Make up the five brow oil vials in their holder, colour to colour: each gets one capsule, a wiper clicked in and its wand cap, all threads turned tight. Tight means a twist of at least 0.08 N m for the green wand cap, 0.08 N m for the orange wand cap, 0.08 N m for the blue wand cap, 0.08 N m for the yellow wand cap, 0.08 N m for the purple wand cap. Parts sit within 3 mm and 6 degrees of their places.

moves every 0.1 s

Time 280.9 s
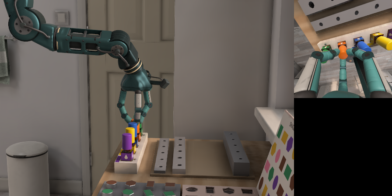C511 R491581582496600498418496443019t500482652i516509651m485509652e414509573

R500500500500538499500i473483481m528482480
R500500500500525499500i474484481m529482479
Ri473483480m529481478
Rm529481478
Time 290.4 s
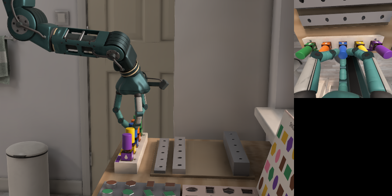C511 R490580567499600500439500420019t500481651i516509652m486508652e415508568

R499500501499550500500
R499501501499545499500
R500501500499538499500
R500500500500524500500
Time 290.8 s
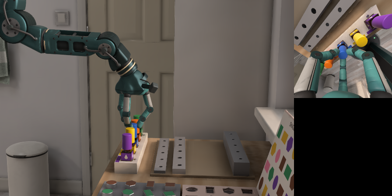C511 R490580567500600500401500485019t500481651i516509652m486508652e408510571

hold
R500500500500502500500
hold
hold
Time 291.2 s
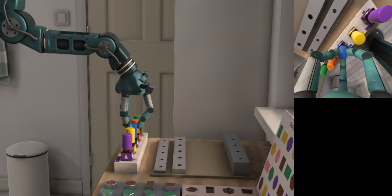C511 R490580567500600500400500493019t500481651i516509652m486508652e407510571

R500499501t500519490i476485484m524486484
R500499500500499500500t500508497i489493495m511494495
Rt500499500i500500501m500500501
R500500500t500499500i501500500m499500500
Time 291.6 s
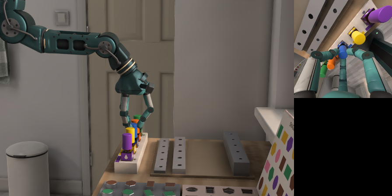C511 R490580567500600500400500493021t500480652i517510652m485509653e407510571

R500500500500499500500t500499499i501501499m499501499
R500500500500497500500t500499499i501501499m499501499
R500500500500486500500t500497499i503502499m497502499
R500500500500472500500t500497500
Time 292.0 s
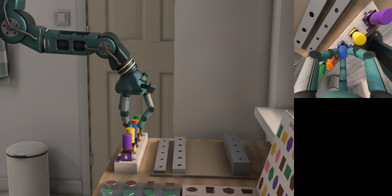C511 R490580567500600500401500483026t500478651i519511652m483510652e408510571

R500500500500460500500i502501500
R500500500500454500500m497502501
R501499499500450500500t500499501i501501501m497502501
R501499499500448500500
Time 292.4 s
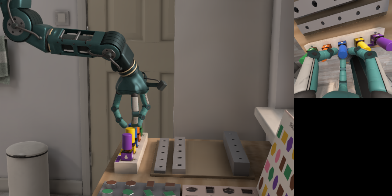C511 R489580567500600499432499426032t500475652i521512652m479512652e414509568

R501500500501447500500t500499501
R501500500501447500500
R501500500500448500500
R500500500500448500500
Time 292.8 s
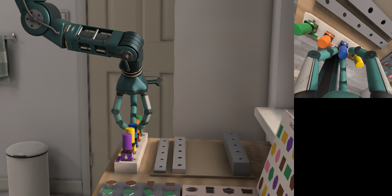C511 R490580567500600500505500400034t500474652i522513652m478513652e429503564

R500500500500448501500
R500499500500448501500
R500499500500448500500
R500500501500448500500
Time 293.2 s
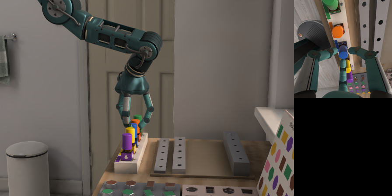C511 R490580567500600500567500426034t500474653i522513652m478513652e443496565

R500500501500448500500
R501500500500448500500
R501499500500448500500
R500499501500448500500
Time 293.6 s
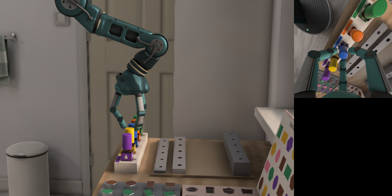C511 R490580567500600500600500505034t500474653i522513652m478513652e449492570

R499500501500448500500
R500500500500448500500
R500500500499448500500
R499500500499448500500
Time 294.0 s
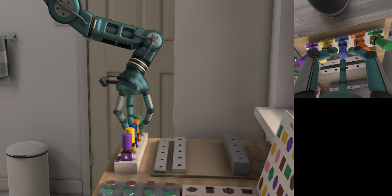C511 R490580567500600500567500574034t500474653i522513652m478513652e441497576

R499500500500448500500
R499500500500448500500
R499501500500448499500
R499501501500448499500
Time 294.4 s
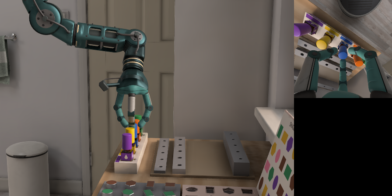C511 R490580567500600500504500600034t500474653i522513652m478513652e426505576

R499500500500448500500
R499500500500448500500
R500500500500449500500
R500500500500450499500
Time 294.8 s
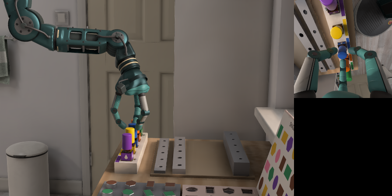C511 R490580568499600500426499567034t500474653i522513652m478513652e413509574

R500500499501455499500
R499500499500462500500
R500500499500476499500
hold
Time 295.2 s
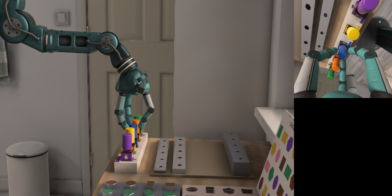C511 R490580568500600500402500519034t500474653i522513652m478513652e407510572

R500500500500498500500
hold
hold
R500500500500501500500t500502500i499499500m502499500
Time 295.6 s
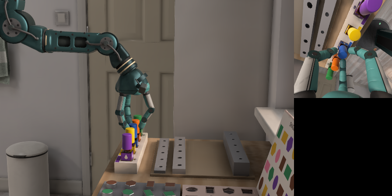C511 R490580568500600500401500517034t500474653i522513652m478513652e407510572

Rt500505500i496498500m504497500
Rt500505500
R500500500500501500500t500505500i496497500m505497500
Rt500505500i496497500m505497500
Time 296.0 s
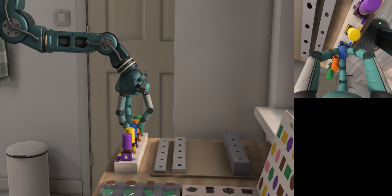C511 R490580568500600500402500518025t500480653i518511653m482510653e407510572

R500500500500503500500t500503500i496497500m505497500
R500500500500514500500t500505498i494497497m506496497
R499501500500528501500t500514493i483490490m518490489
R500501500500539501500t500522487i473484481m527484480
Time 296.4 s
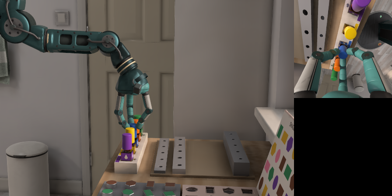C511 R489580568500600500408500539021t500481653i517510652m484509653e409510573

R500501500500546500500t500524486i471483479m529483478
R501500500499551500500t500523487
R501500500499552500500
R501500501500552500500
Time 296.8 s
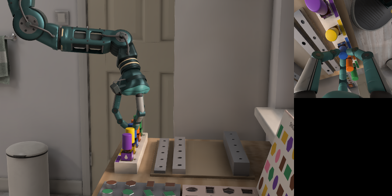C511 R490580567500600500457500590019t500483652i516509652m485509652e418508575

R500500500500552500500
R500500500500553500500
R501500500500553501500
R501500500500552501500
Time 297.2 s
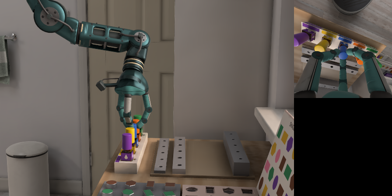C511 R490580568500600500534499594019t500483652i516509652m485509652e433502577

R500500500500552501500
R500500499500552500500
R500499499500552500500
R500499500500552500500
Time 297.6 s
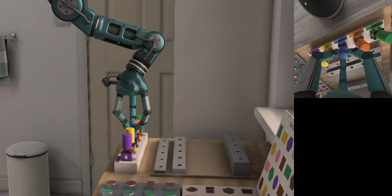C511 R490580568500600500591500542019t500483652i516509652m485509652e446494574

R500500500500552501500
R500500499500552501500
R500500499500552500500
R499500499500552500500
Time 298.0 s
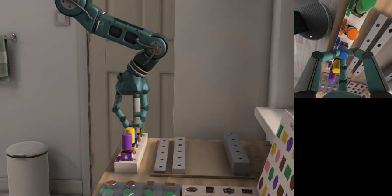C511 R490581568500600500594500466019t500483652i516509652m485509652e448492567

R499500500500552500500
R500500500500552500500
R500500500500553500500
R500500500500553499500
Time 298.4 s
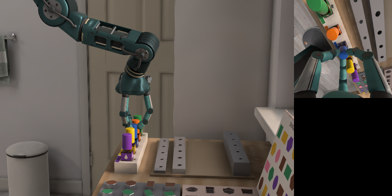C511 R490580568499600500542500409019t500483652i516509652m485509652e437499564

R499500500500552499500
R499500500500552500500
R499501500500552500500
R499501500499552500500
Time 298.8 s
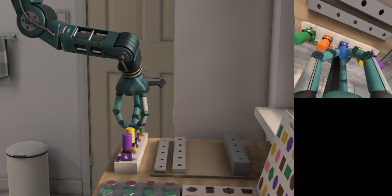C511 R490581567499600500465500406019t500483652i516509652m485509652e422506566

R499500500499552500500
R499500500499551499500
R499501500499550499500
R499501500499545500500
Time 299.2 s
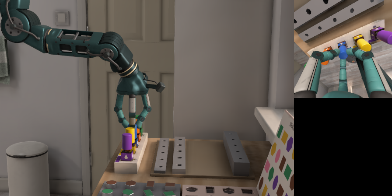C511 R490581567499600500414500448019t500483652i516509652m485509652e410509570

R500500500499538500500
R500500500499525500500
Rm528485480
hold
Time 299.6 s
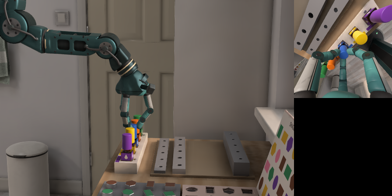C511 R490581568500600500400500492019t500484651i518510652m486508651e408510571

hold
Rt500513493i480489489m518491490
R499500498500502500500t500502499i496498499m503498499
Rt500499500i501500500m499500500
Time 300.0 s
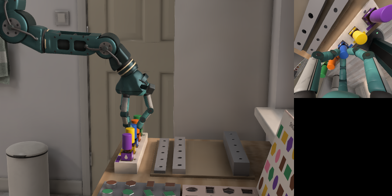C511 R490581568500600500400500492021t500483652i518511653m484509652e408510571

Rt500499500m499501500
Rt500498499i501501499m499501499
Rt500498500i502501500
Rt500494500i504502500m495503500
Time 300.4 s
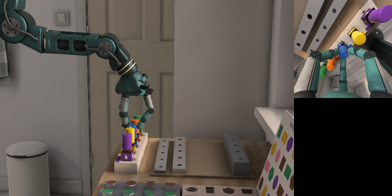C511 R490581567500600500400500493026t500480652i520512652m483510651e408510571

hold
Rt500496501i501501500
hold
hold
Rt500499500
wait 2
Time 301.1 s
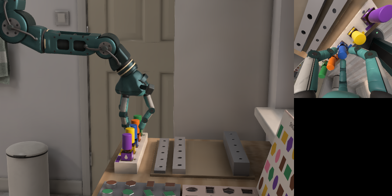C511 R490581567500600500400500493035t500474652i522513652m478513652e408510571

R500496501500495500500
R500488500500483500500
R499484497500470500500
R499486490500461500500
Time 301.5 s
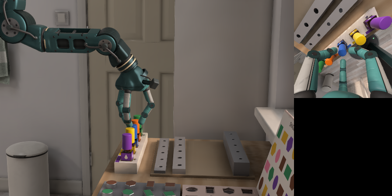C511 R489576567500600500405500470035t500474652i522513652m478513652e408510570

R499491484500456500500
R499495478500453500500
R499499475500451500500
R499502475501450500500
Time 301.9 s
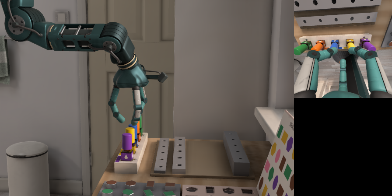C511 R489574558500600499446499416035t500474652i522513652m478513652e417508565

R499506479500449500500
R499511487500449500500
R500514496500451501500
R500509501500457501500
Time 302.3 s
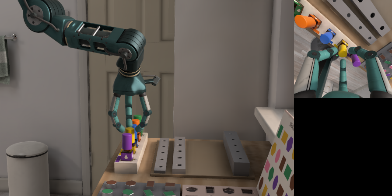C511 R488578552500600500518500402035t500474652i522513652m478513652e433501558

R500503501500460500500
R500501500500456500500
R500500500500450500500
R500499501500447500500
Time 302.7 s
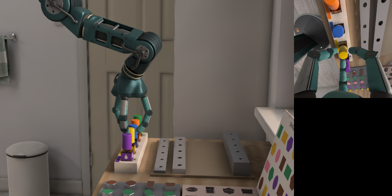C511 R488579552500600500576500435035t500474652i522513652m478513652e444494558

R501499501500447500500
R501500501500448500500
R500500501500448500500
R499500500499447500500
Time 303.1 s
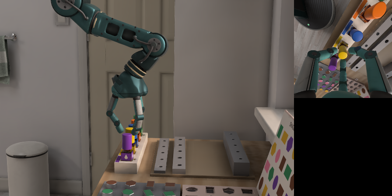C511 R488579553500600501600500508035t500474652i522513652m478513652e447492563

R500500500499447500500
R499500500500447500500
R499500500500447500500
R499500500500447500500
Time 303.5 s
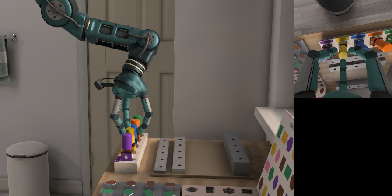C511 R488579552500600501563500577035t500474652i522513652m478513652e437499570

R500500501500447500500
R499500501500447500500
R499500500500448499500
R499500500500448499500
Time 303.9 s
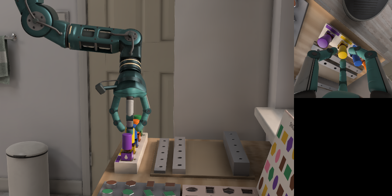C511 R488579553500600501489499599035t500474652i522513652m478513652e422506572

R499501500500448500500
R499501500500448500500
R500500500500450499500
R500500500500456499500
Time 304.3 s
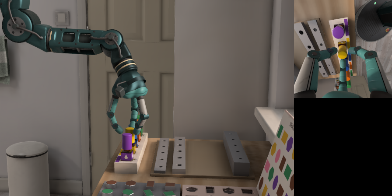C511 R488579553499600500422499563035t500474652i522513652m478513652e410509571

R500500499500464499500
R500500499500478499500
R500500499
hold
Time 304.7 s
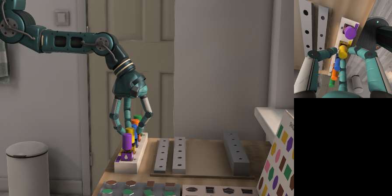C511 R488579553500600500405500533035t500474652i522513652m478513652e408510570

hold
hold
Rt500505500i496497500m503498500
hold
R499501500500501500500t500505500i496497500m503498500
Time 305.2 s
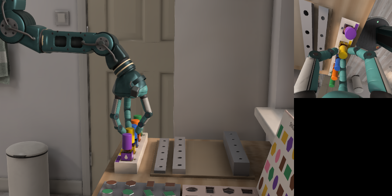C511 R488579552500600500406500533029t500478652i520511653m480512652e408510570

Rt500505500i495497500m504498500
R500500500t500505500
R500500500500503500500t500499500i499500500m504498501
R500500500500515500500t500505498i494496497m505497498
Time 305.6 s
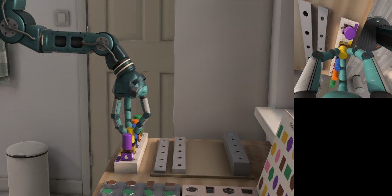C511 R488579552500600500407500535023t500480653i517510653m482510653e408510570

R500500500500528501500t500514493i482490490m516491491
R500501500500539501500t500519491i477487486m520488487
R500500500500546500500t500519490i476486485m521488486
R501500500499550500500t500521489i474485483m523487485
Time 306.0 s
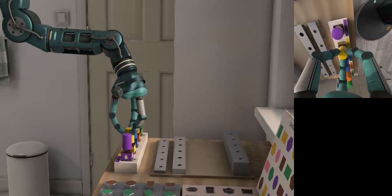C511 R488579552499600501438499578020t500482652i516509652m485509652e413509571

R501500500499552500500t500523487i472483480m525485482
R501500501500553500500t500524486i471483478m526485481
R501500500500552500500i471483479
R501500500500552500500t500524487i471483479
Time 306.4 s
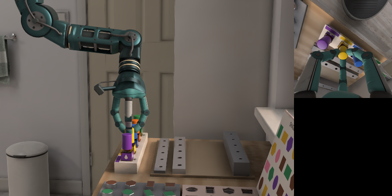C511 R488580552500600500511500599019t500482652i516509652m485509651e426505572

R501500500500553500500
R501499500500553501500
R501499500500552501500
R501500500500552500500
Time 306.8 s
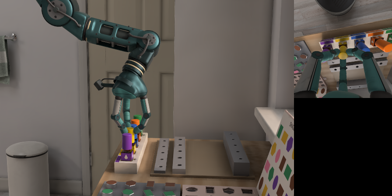C511 R488580553500600500572500569019t500482652i516509652m485509651e441497569

R500500499501553499500
R500500499501553499500
R500500500501553500500
R500500500501553500500
